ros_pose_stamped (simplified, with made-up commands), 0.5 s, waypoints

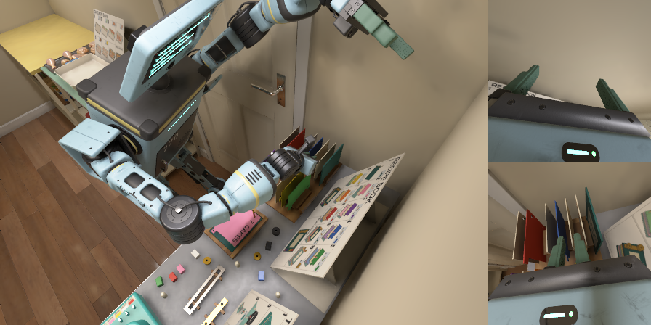R 597 106 125, 21 77 -61, 96 -28 -2, 18. L 734 4 587, 77 -54 -34, -32 -78 54, 110. Base. Camera 711 -472 811, -36 53 -77, 89 44 -12
right_pose: {position: {x: 0.5966, y: 0.1060, z: 0.1247}, orientation: {x: -0.719, y: -0.535, z: -0.348, w: 0.275}}
right_gripper: {position: 0.0178}
left_pose: {position: {x: 0.7342, y: 0.0035, z: 0.5867}, orientation: {x: 0.818, y: -0.003, z: 0.472, w: 0.330}}
left_gripper: {position: 0.1100}
base: {forward: 0.0000, left: 0.0000, turn_left: 0.000}

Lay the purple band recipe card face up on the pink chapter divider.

right_pose: {position: {x: 0.5979, y: 0.1061, z: 0.1024}, orientation: {x: -0.715, y: -0.538, z: -0.357, w: 0.267}}
left_pose: {position: {x: 0.7341, y: 0.0032, z: 0.5869}, orientation: {x: 0.818, y: -0.003, z: 0.472, w: 0.330}}
base: {forward: -0.0001, left: 0.0001, turn_left: 0.000}
